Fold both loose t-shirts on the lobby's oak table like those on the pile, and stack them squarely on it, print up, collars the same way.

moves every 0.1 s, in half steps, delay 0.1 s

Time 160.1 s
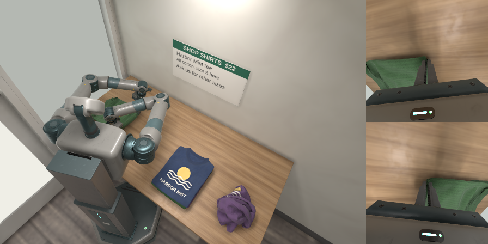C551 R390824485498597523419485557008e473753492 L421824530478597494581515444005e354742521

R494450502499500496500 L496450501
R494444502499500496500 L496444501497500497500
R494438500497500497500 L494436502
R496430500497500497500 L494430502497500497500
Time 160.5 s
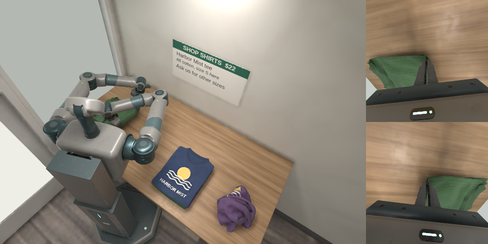C551 R389815486499598521419487557008e471747493 L421815531480598493581513443005e351738521

R496424501496500495500 L494424500497500497500
R494418502 L494418502496500495500
R494414502498500494500 L494414502
R494410502498500494500 L494410502496500495500
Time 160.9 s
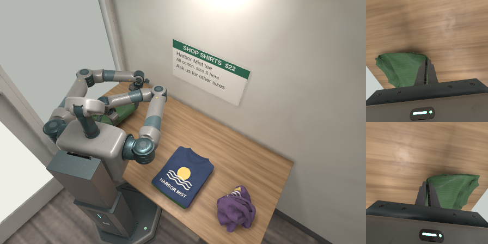C551 R388803486501598519419490557008e469739494 L420803531482598491582510443005e349732522

R494408500496500495500e487430500 L494408500496500495500
R494408502496500495500e492406497 L494408500496500495500
R494408500496500495500e491398493 L494408502496500495500
R494410500496500495500e492408490 L496410501e493444494
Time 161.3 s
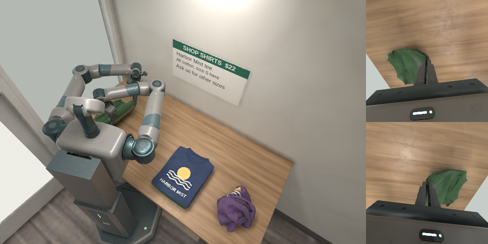C551 R387791487504598518418493557008e466728494 L419791532485598490582507443005e346725522

R496412501498500494500e492422490 L494412502497500497500e491426488
R496418501498500494500e492422486 L496416501499500496500e494428489
R496422501e496416482 L496420501498500494500e492442490
R496428500497500497500e496426482 L497428499
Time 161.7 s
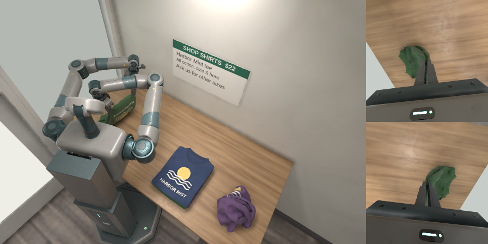C551 R386777487507598516418496557008e464713492 L418777533487598488582504443005e344714520

R497434499497500497500e496442484 L496434500497500497500
R497444499497500497500 L497444499497500497500
R499452498 L500452500e501468491
R499464498499500498500e497472493 L499464498e500466489
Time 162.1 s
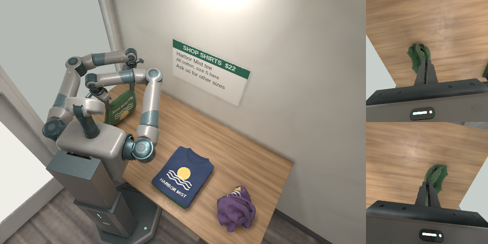C551 R386765488509599514418499557008e463702490 L417765533490599486582501443005e343708519

R499474498e498472490 L499474498e503468492
Re502478493 Le502480493
hold
hold
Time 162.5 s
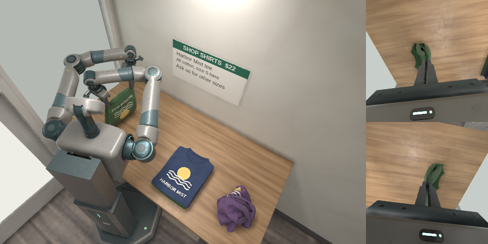C551 R385762488509599514418500557008e463697488 L417761533490598486582500443005e343703518

hold
hold
hold
hold
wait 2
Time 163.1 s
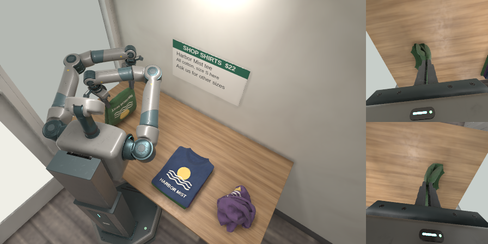C551 R385761488509599514418499557008e463696488 L417761533490599486582500443005e343702517

L503498497
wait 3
R501494497 L500494496
R501486497e503492501 L500486496e503494501
R501474497e503478501 L500472496e503480501
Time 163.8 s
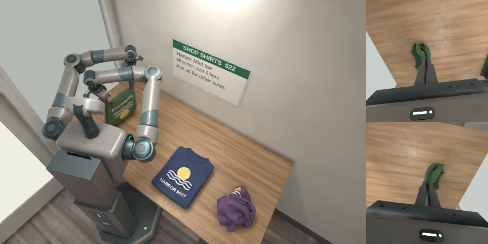C551 R385761488509599514418500557008e463696488 L417761533490598486582500443005e343702517

R501458497e503464501 L501458497e503464501
R500444496e503452501 L501444497e503452501
R500432496e502442499 L501432497e504442500
R501430497e502438499 L501428497e504440500
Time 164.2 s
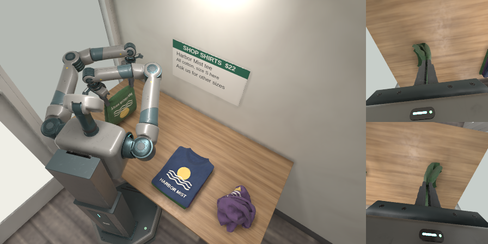C551 R385756488509599514418499557008e463691488 L417756533490598486582500443005e343697517

R503430497e502438499 L503430497e504440500
R503432497e503440501 L503432497e504440500
R503434497e503442501 L503436497e504442500
R501438497e503444501 L501438497e503442501
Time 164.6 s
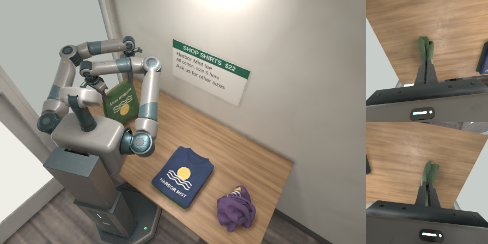C551 R385746488509599514418500557008e463681488 L417746533490599486582500443005e343686517

R501438497e503444501 L500436496e503442501
R500438496e503444501 L500438496e503444501
R500438496e503444501 L500438496e503444501
R500440496e503444501 L501440497e503444501
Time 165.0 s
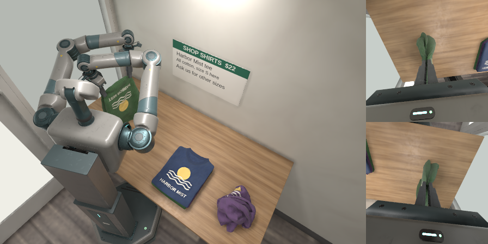C551 R385735488509599514418499557008e463671488 L417735533490599486582500443005e343677517

R501440497e503444501 L501440497e504444500
R501440497e503444501 L501440497e504444500
R501442497e503446501 L503442497e503446501
R501450497e501452504 L503448497e503450503
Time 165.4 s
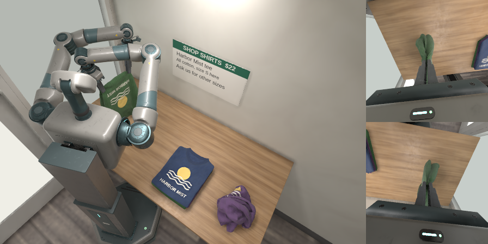C551 R385727488509599514418499557008e463661488 L417727533490598486582500443005e343667517

R503462497e501464504 L500462496e503462503
L500478496
hold
R501494497
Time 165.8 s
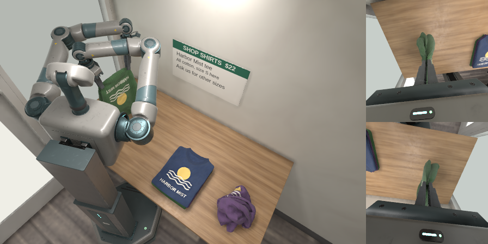C551 R385719488509599514418500557008e463654488 L417719533490599486582500443005e343660517

hold
hold
hold
hold
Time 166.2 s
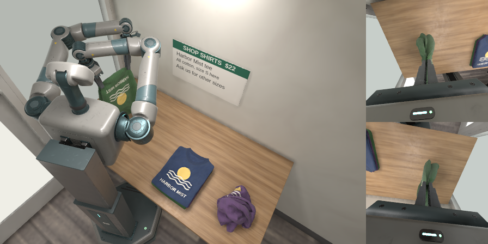C551 R385719488509599514418500557008e463654488 L417719533490598486582500443005e343660517

L501496497
hold
hold
B497498498
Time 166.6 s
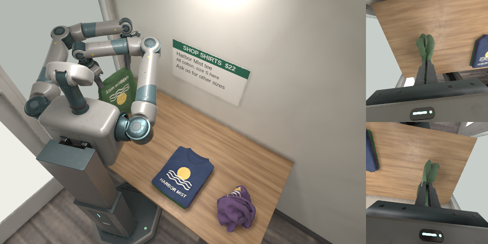C551 R385719488509599514418500557008e463654488 L417719533490598486582500443005e343660517

B491493495
B483488491
B476482487
B469477482
